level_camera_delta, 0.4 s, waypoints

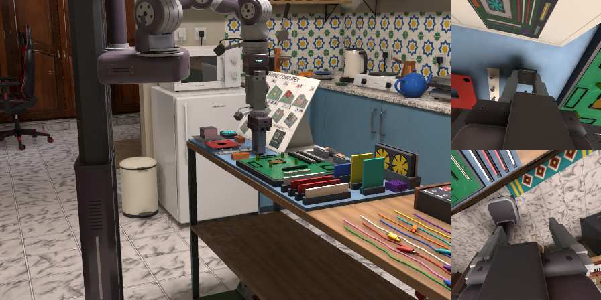R 72 216 1390, 0 100 0, 13 0 -99, 94. L 115 476 1973, 1 100 0, 39 0 -92, 33. Base. Camera 512, 0 24 97, 100 1 0

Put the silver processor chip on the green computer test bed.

R500500500500500500500 L499493500500500500490 B500500500
